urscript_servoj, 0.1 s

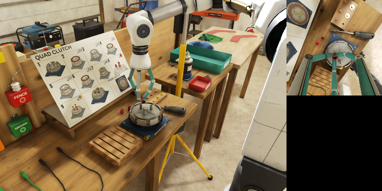R joints 100 48 -112 103 -88 74 57, 482 -181 108, 0 0 -100, -100 7 0, 13, tips 0 -11 199, 12 7 199, -12 7 199. Torso joints 431. Base. Camera 59 414 591, 48 -69 -54, -82 -57 0
servoj([1.7377, 0.8433, -1.9564, 1.7909, -1.5283, 1.2864, 0.9923])
rq_move(236)
set_thumb([0.000, -0.011, 0.199])
set_index([0.012, 0.007, 0.199])
set_middle([-0.012, 0.007, 0.199])
set_torso([0.431])
set_base([0.000, 0.000, 0.0000])

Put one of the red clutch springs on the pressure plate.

servoj([1.7196, 0.8368, -1.9604, 1.7977, -1.5340, 1.2747, 1.0441])
rq_move(255)
set_thumb([0.000, -0.002, 0.196])
set_index([-0.004, 0.000, 0.193])
set_middle([0.004, -0.001, 0.193])
set_base([0.000, 0.000, 0.0002])
